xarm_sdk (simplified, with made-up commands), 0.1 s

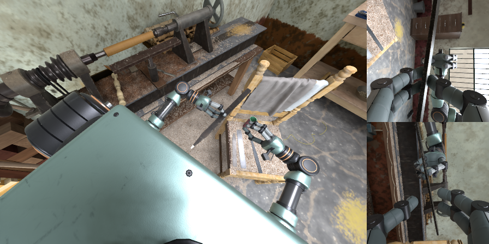R 477 -47 870, 14 99 0, 0 0 100, 28, tips 0 -23 146, 12 22 147, -12 22 147. L 469 74 870, 13 -97 -21, -7 -23 97, 0, tips 0 6 141, 12 -10 146, -12 -12 145. Camera 105 40 1368, 38 29 -88, 60 -80 0
right.set_servo_cartesian([477.2, -47.1, 869.6, 90.0, 0.2, 172.0])
right.set_gripper_position(188)
right.move_thumb(0.0, -23.1, 145.5)
right.move_index(11.5, 21.9, 146.8)
right.move_middle(-11.5, 21.9, 146.8)
left.set_servo_cartesian([469.4, 74.0, 869.7, 102.4, -5.8, 6.6])
left.set_gripper_position(0)
left.move_thumb(0.0, 5.8, 141.2)
left.move_index(11.5, -10.3, 145.6)
left.move_middle(-11.5, -11.6, 145.4)

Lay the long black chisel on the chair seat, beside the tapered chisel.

right.set_servo_cartesian([477.1, -47.5, 869.6, 90.1, 0.2, 172.0])
right.set_gripper_position(189)
right.move_thumb(0.0, -23.4, 145.6)
right.move_index(11.5, 21.5, 146.9)
right.move_middle(-11.5, 21.5, 146.9)
left.set_servo_cartesian([455.9, 37.3, 872.4, 94.2, -2.2, 6.2])
left.move_thumb(0.0, -9.4, 132.9)
left.move_index(11.5, 10.3, 134.5)
left.move_middle(-11.5, 3.6, 138.3)
